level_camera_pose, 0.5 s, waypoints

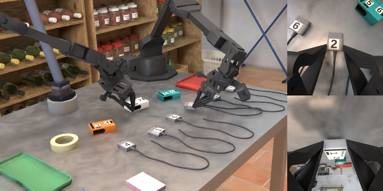R -71 442 1094, 39 87 30, -58 -1 81, 44. L 150 443 1090, -55 82 19, 30 -2 95, 34. Camera 1268, -2 35 94, 100 5 0
R482610523539587530442499581044 L537611523445582519530498595034

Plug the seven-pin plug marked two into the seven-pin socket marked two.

R493599530540578548450475583041 L534594539446584505479481596029
